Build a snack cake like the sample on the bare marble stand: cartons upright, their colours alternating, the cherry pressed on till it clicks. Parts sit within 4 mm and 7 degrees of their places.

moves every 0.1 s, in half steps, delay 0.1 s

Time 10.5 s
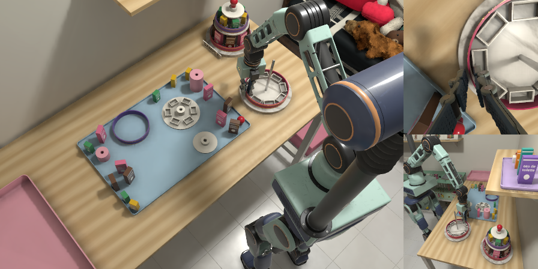C561 R551827489500600500596500528013e573686441

R452446511500504500540
R432446514500504500540
R416446518500504500540
R408450518500504500540
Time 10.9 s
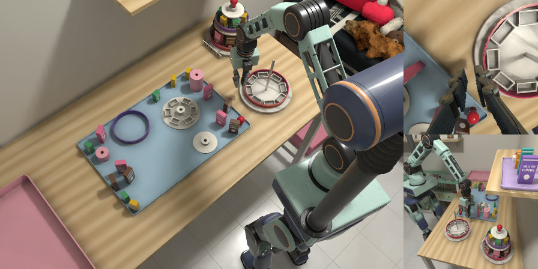C561 R539816491499600500597500526027e568683436

R406454519500504500537
R406456519500504500500
R410460519500504500500
R416474518500504500500
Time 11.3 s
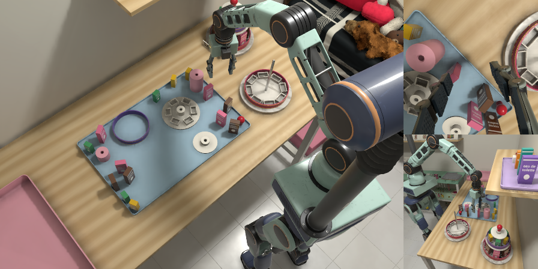C561 R519805495500600500597500523070e559688434

R426494515500504500500
R436518514502504501500
R449538512
R467544509501502503500
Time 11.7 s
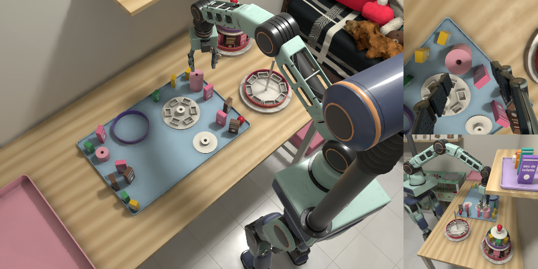C561 R503806499501600500598499520070e551700436

R484536504
R495520501
hold
R500500500500500500500
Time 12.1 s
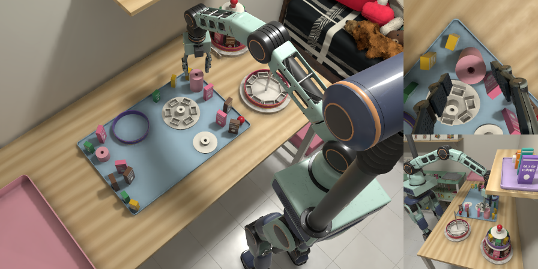C561 R500812499500600500598500519070e550704437

hold
hold
R503510499
R502520501
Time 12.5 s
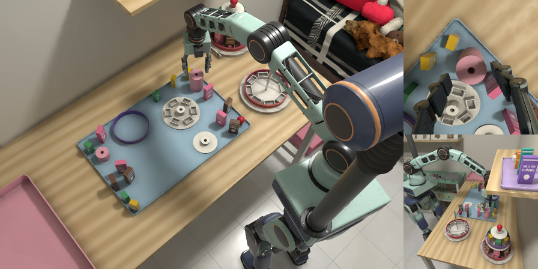C561 R500812499500600500598500519070e550705437

R502532501
R500536500
R500530500
R500518500
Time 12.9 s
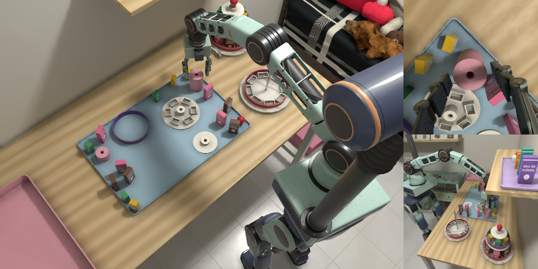C561 R501819499500600500598500519070e549709438

hold
hold
R499500502500500500481
hold
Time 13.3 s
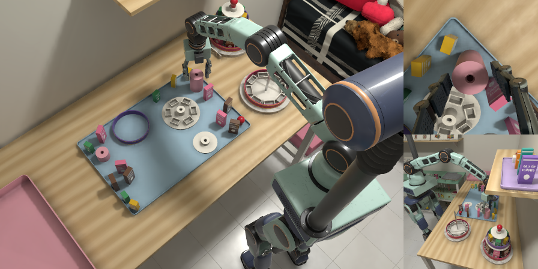C561 R501820499500600500598500519070e549710439

R500500500
hold
hold
hold
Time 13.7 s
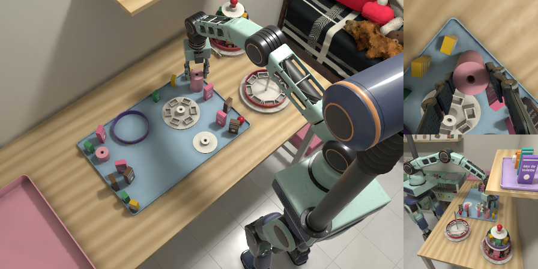C561 R501821500500600500598500519053e549710439

R503482502
R510464503
R526446511
R547438516500502500500
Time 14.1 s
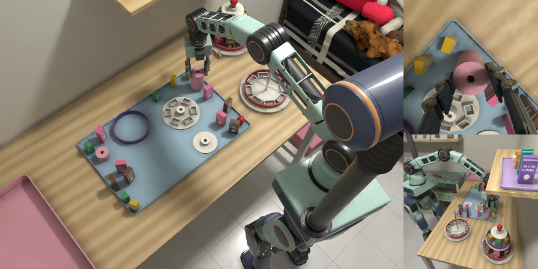C561 R503814500500600500598500519053e551704438

R562430520
R568430519500502500500
R572428516
R571430513498502499500
